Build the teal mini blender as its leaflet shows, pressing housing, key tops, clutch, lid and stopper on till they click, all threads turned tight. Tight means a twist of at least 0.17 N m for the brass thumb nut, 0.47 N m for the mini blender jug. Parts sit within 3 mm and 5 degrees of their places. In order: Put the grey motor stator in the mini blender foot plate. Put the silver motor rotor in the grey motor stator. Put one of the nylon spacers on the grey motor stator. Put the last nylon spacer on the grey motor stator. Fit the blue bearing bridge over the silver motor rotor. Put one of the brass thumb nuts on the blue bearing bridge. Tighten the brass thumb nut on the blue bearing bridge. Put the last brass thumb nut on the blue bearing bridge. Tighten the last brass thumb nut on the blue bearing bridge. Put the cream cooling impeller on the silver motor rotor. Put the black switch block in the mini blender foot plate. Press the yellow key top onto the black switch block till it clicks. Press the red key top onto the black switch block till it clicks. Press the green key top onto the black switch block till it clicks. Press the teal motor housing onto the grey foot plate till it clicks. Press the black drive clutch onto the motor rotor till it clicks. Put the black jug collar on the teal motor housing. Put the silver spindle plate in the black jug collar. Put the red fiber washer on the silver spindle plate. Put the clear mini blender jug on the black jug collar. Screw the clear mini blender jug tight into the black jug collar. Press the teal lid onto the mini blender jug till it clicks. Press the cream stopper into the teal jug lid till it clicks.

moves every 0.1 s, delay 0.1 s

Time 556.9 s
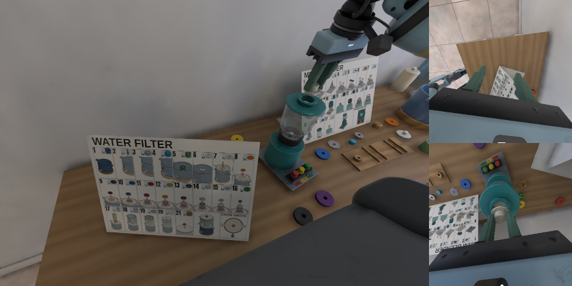C548 R568560353496599511407501464024e623534300 L392559280500600500497500600061e367529212 E479548

R500505499
R500510499
R500511499500500501500
R500509500
R500510500
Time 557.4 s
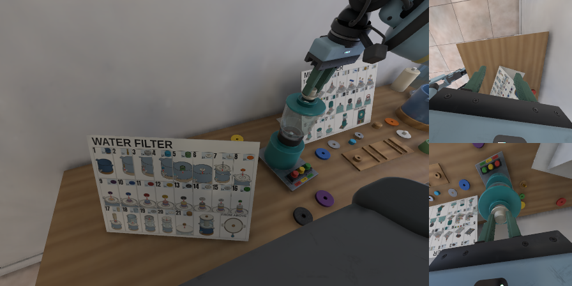C548 R568564353496599511407500464024e624535300 L392559280500600500497500600061e367529212 E479548

R500510500
R500511500
R500511500
R500516500
R500519501
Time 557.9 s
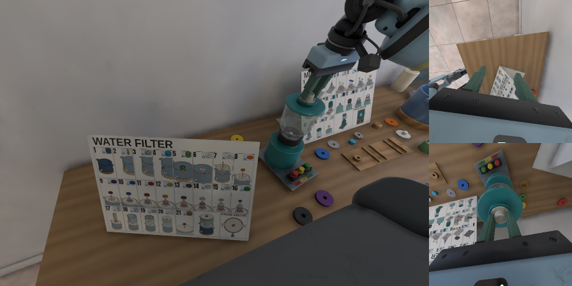C548 R568567353496599512407500464024e625536299 L392559280500600500497500600061e367529212 E479548

R500520501
hold
hold
R500515500
R500509500
R500503500
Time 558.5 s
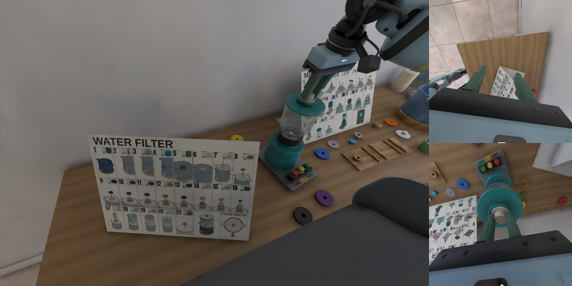C548 R568567353495599512407500464024e625537299 L392559280500600500497500600061e367529212 E479548

R500498500
R500497500
hold
hold
hold
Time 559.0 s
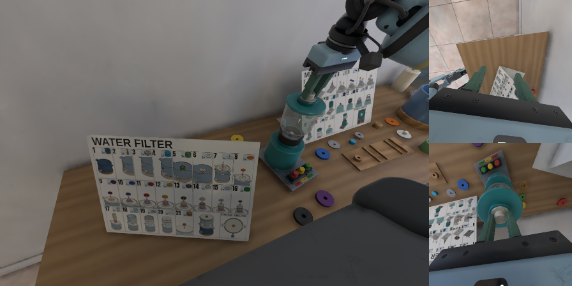C548 R568566353495599511407500464024e625536299 L392559280500600500497500600061e367529212 E479548

hold
R500500500
R500502500499500499511
hold
hold
hold
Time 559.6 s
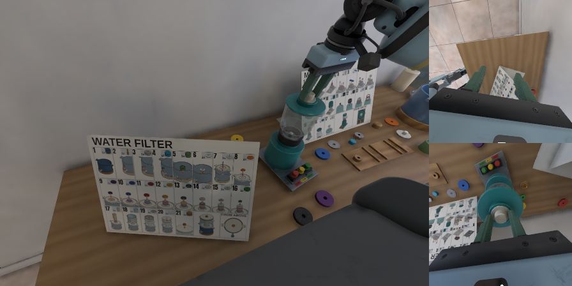C548 R568567353496599511407500464035e625536299 L392559280500600500497500600061e367529212 E479548

R500499500
R500492499
R500482498500500500540e498491500
R501469497500500500540
R501460497500500500540
R501465498500500500532
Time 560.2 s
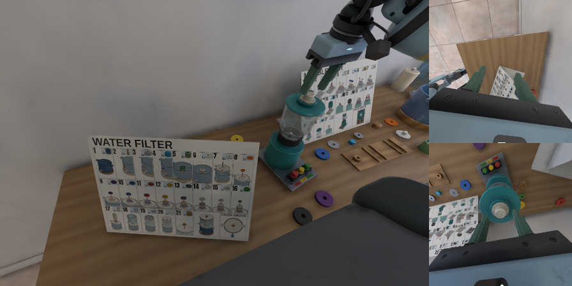C548 R568560352496599510407500464058e623534300 L392560280500600500497500600061e367529212 E479548

R500476498
R500489499
R500496500
hold
hold
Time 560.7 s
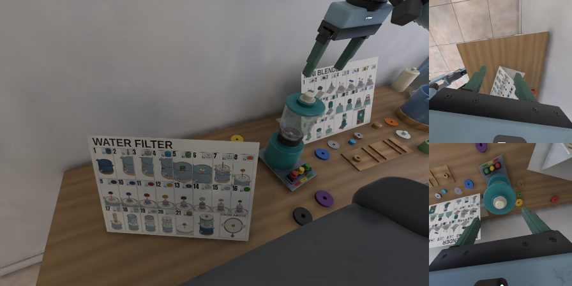C548 R568549352496599510407500464090e621530302 L392560280500600500497500600061e367529212 E479548

hold
hold
hold
hold
hold
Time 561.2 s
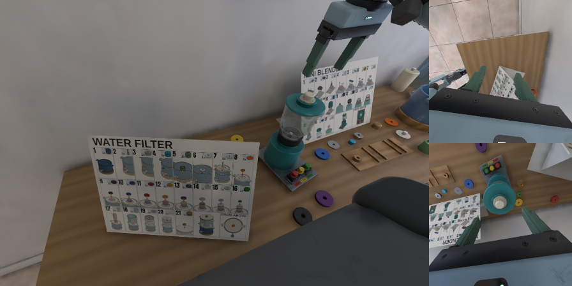C548 R568549352496599510407500464090e621530302 L392560280500600500497500600061e367529212 E479548

hold
hold
hold
hold
hold
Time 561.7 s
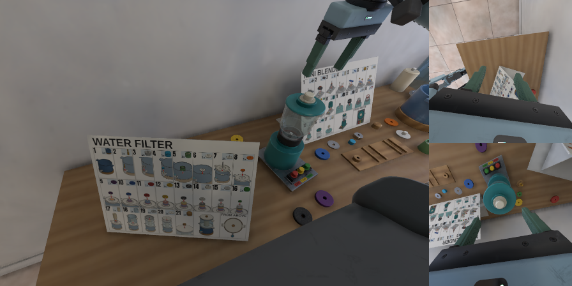C548 R568549352496599510407500464090e621530302 L392560280500600500497500600061e367529212 E479548

done
